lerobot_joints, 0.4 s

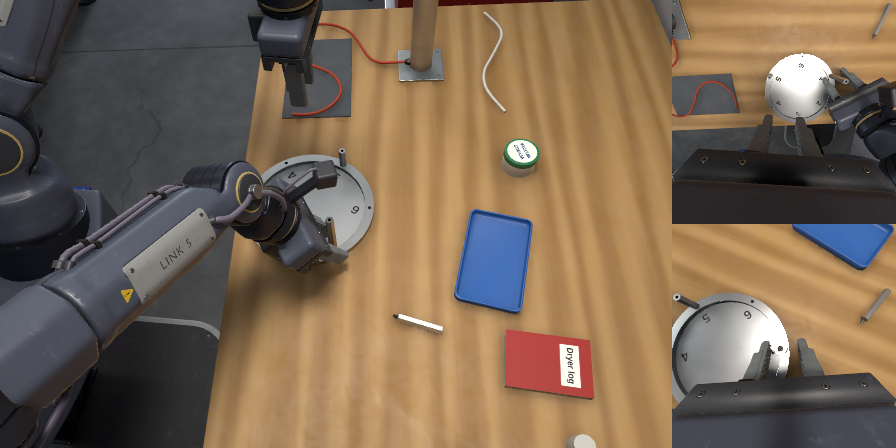R joints -15 58 35 87 -76 46 -126, 532 134 889, 43 26 -87, 52 -85 0, 36. L joints 35 35 68 75 -49 100 -156, 493 260 1063, -1 0 -100, -6 -100 0, 30. Torso joints 462. Camera 625 -235 1547, -12 52 -85, 99 11 -7
{"right_j1.pos": -14.5, "right_j2.pos": 58.0, "right_j3.pos": 35.5, "right_j4.pos": 87.3, "right_j5.pos": -76.3, "right_j6.pos": 45.7, "right_j7.pos": -126.2, "right_grip.pos": 33, "left_j1.pos": 34.6, "left_j2.pos": 34.6, "left_j3.pos": 67.6, "left_j4.pos": 75.3, "left_j5.pos": -49.4, "left_j6.pos": 99.8, "left_j7.pos": -155.9, "left_grip.pos": 27, "t1.pos": 462.1}

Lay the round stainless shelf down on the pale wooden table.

{"right_j1.pos": -14.3, "right_j2.pos": 50.0, "right_j3.pos": 40.8, "right_j4.pos": 86.7, "right_j5.pos": -67.5, "right_j6.pos": 53.1, "right_j7.pos": -132.8, "right_grip.pos": 33, "left_j1.pos": 34.6, "left_j2.pos": 34.7, "left_j3.pos": 67.6, "left_j4.pos": 75.3, "left_j5.pos": -49.4, "left_j6.pos": 99.9, "left_j7.pos": -155.9, "left_grip.pos": 27, "t1.pos": 462.1}
